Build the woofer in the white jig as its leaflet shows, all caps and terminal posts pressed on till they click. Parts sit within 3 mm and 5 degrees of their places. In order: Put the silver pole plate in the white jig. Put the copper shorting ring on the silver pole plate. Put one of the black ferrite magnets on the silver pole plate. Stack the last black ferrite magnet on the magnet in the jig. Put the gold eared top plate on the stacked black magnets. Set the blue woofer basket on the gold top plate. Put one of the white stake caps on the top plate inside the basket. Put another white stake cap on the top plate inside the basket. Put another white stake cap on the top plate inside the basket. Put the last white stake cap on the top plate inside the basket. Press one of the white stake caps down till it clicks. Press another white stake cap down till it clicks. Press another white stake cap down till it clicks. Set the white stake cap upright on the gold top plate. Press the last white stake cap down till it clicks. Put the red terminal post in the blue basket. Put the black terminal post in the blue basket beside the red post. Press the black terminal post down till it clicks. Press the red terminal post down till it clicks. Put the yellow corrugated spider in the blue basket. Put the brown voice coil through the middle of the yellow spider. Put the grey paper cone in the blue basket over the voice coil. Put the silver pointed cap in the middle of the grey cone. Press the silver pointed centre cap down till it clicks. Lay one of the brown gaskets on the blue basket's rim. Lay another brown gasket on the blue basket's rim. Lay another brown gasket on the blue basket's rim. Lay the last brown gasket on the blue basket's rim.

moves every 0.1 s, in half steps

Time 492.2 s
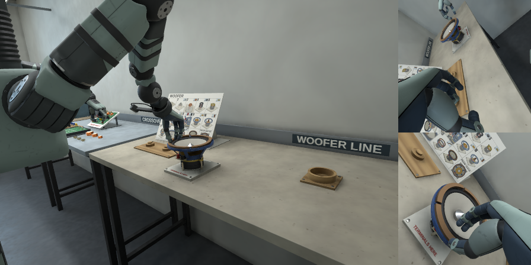C514 R473550447501600503556497583022t513522604i519556605m505557605r491534555e478459373 L372546531500600500408500540027t513488591i513434592m505463562r491466555e305476495

R536436466e500500416
R539428452
R531424440
R518430435499498502500e496526403
R506444436e507546417
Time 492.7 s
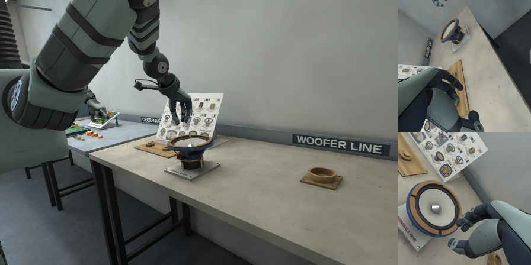C514 R482532435500600504555497583022t513522604i519556605m505557605r491534555e477461348 L372545531500600500408500540027t513488591i513434592m505463562r491466555e305476495

R501460443e511550436
R498474453e508542455
R496486467e506528474
hold
hold
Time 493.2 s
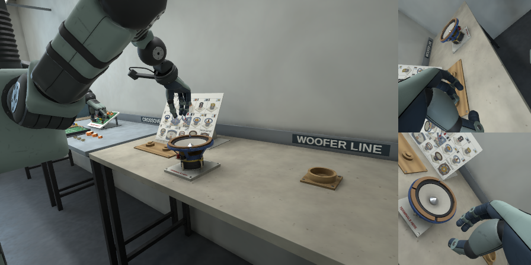C514 R482526424500600503555497584022t513522604i519556605m505557605r491534555e479471336 L373545531500600500408500540027t513488591i513434592m505463562r491466555e305476495

R498500499
hold
R502498501500496500500
R506498505500488500500e513520502
R511500510500480500500e521534501
